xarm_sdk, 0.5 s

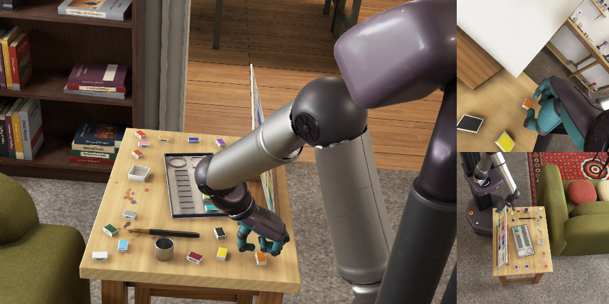R 405 -8 23, 0 0 -100, -37 -93 0, 13, tips 18 27 106, 17 67 108, 6 43 74, -10 40 66, -21 39 60. Base. Camera -326 554 818, 72 -45 -52, -48 -87 9
arm.set_servo_cartesian([405.0, -7.8, 22.7, -180.0, -0.2, -21.4])
arm.set_gripper_position(118)
arm.move_thumb(17.5, 27.1, 106.3)
arm.move_index(17.2, 67.4, 107.9)
arm.move_middle(6.5, 43.4, 74.4)
arm.move_ring(-9.7, 40.2, 65.7)
arm.move_little(-21.2, 38.9, 59.5)
base.move(0.0, 0.0, 0.0)

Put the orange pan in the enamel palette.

arm.set_servo_cartesian([401.5, -9.5, 19.2, -180.1, 0.1, -21.6])
arm.set_gripper_position(116)
arm.move_thumb(17.5, 27.2, 106.8)
arm.move_index(17.4, 66.7, 107.9)
arm.move_middle(6.5, 42.7, 73.7)
arm.move_ring(-9.8, 40.2, 65.9)
arm.move_little(-21.0, 38.9, 59.5)
